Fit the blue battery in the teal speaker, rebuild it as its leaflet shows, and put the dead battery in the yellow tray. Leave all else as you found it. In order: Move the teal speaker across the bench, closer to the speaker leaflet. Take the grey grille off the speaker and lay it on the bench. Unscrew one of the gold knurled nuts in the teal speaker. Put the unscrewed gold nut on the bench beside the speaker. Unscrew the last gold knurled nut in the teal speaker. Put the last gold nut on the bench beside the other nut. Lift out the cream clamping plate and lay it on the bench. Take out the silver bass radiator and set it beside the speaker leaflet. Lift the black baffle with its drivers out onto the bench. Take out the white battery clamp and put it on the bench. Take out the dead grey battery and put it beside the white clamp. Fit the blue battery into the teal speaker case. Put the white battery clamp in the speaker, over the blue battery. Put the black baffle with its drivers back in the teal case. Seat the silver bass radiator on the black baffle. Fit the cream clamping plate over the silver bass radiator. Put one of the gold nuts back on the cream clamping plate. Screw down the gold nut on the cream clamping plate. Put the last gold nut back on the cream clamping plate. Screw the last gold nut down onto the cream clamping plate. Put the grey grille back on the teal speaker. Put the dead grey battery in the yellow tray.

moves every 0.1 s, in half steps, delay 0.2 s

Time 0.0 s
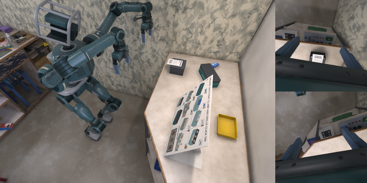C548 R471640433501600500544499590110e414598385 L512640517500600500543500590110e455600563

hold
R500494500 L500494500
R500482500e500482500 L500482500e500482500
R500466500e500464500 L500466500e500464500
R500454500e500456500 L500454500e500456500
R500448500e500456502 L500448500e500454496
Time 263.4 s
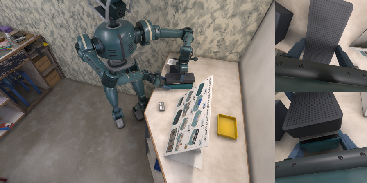C548 R552699450588548499499500400080e455637405 L569682449500600500498500400079e588638521

L493516501
L494516500
L499514499
L500508500
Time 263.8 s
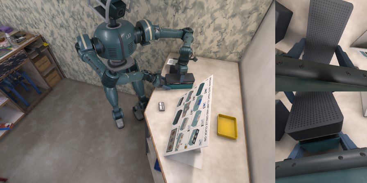C548 R552699450588548499499500400080e455637405 L568684449500600500499500400079e588638521

hold
hold
L500504500
L500508500
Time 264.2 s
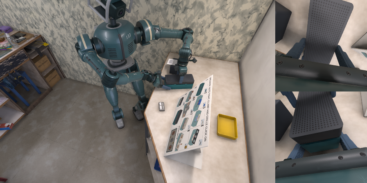C548 R552699450588548499499500400080e455637405 L568686449500600500499500400079e588638522

L500510500
L501510499
L501514499
L501518499
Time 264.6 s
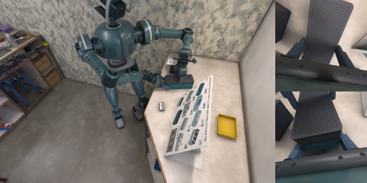C548 R552699449588548499499500400080e455637405 L568687449500600500499500400079e587639522

L500522500
L500526500
L501526499
hold
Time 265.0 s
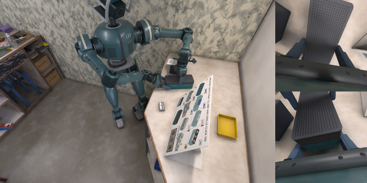C548 R552699449588548499499500400080e455637405 L568687449501600499499499400079e587639522

hold
R501504501 L501516499
R500510503 L501506499
L501500499
L501494499
L501492499
hold
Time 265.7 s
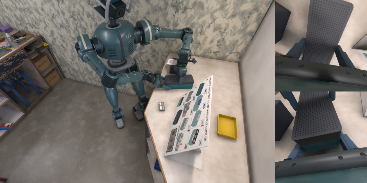C548 R552699449588548499499500400080e455638405 L568687449501600500499500400079e587639522

hold
R499506501 L501496499
R499502501 L501500499
R500500503 L501502499
hold
hold
L500500500500500500500
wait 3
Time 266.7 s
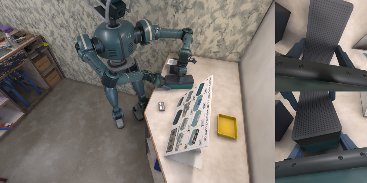C548 R552699450588548499498500400080e455638405 L568687449500600500498500400079e587639522

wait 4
L500500500500500500521
L500502500
R500500500 L500504500
L500504500501498501500
R500500500500498500525
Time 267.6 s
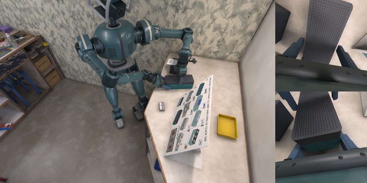C548 R552699450588548499498500400080e455638405 L568687449501600500498500400098e587639522

L500498500500500500500
L500492500
R499498499 L500476500
R496496499 L499454501
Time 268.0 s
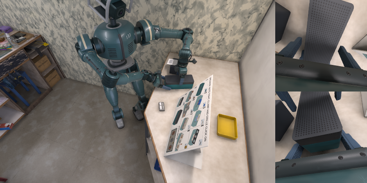C548 R552699450588548499499500400099e455638405 L568687449500600500499500400100e587639522

R486488500 L499434501
R475478500 L500422500
R465460501 L500416500
R462444501 L500418500e506476480
